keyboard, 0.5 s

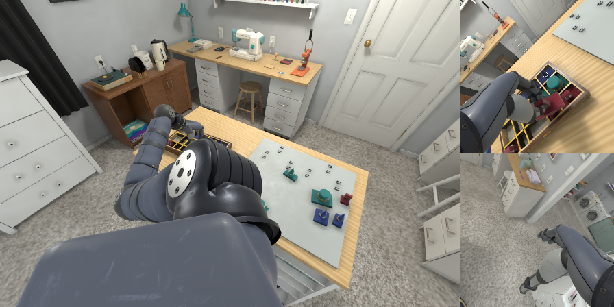R 459 248 -108, 0 100 0, 98 0 19, 96, tips 15 -12 123, 21 106 124, 4 106 125, -13 107 122, -28 104 102. L -149 565 611, 1 100 -1, -67 0 -74, 8, tips 15 -35 124, 24 -57 125, 6 -58 125, -10 -42 56, -22 -42 51. Base. Head 79 46. Camera 1541, 0 72 69, 100 0 0

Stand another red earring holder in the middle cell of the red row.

L> a58 f28 w32 q12 x8
